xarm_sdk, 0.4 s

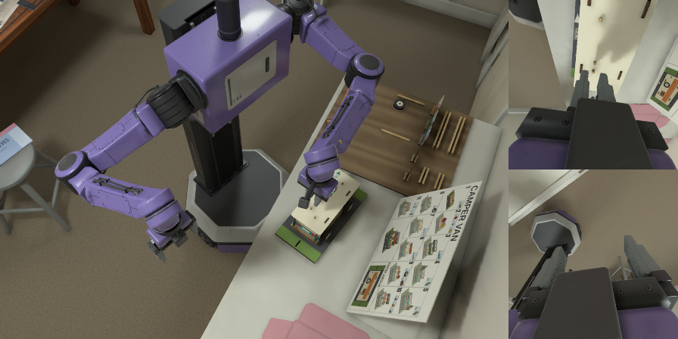R 331 -460 230, 0 0 -100, 0 -100 0, 94. L 476 -97 169, 0 0 -100, 99 11 0, 17. Base. Camera 770 -576 1298, -37 33 -87, 70 72 -3
right.set_servo_cartesian([331.0, -459.9, 230.2, -179.9, 0.1, 0.1])
right.set_gripper_position(850)
left.set_servo_cartesian([476.4, -96.8, 169.0, -179.8, -0.1, 96.2])
left.set_gripper_position(153)
base.move(0.0, 0.0, 0.0)

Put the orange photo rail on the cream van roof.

right.set_servo_cartesian([328.5, -460.8, 230.7, -179.9, 0.0, 0.1])
left.set_servo_cartesian([474.7, -98.2, 169.2, -179.8, -0.1, 96.2])
base.move(-46.7, 2.9, -7.7)
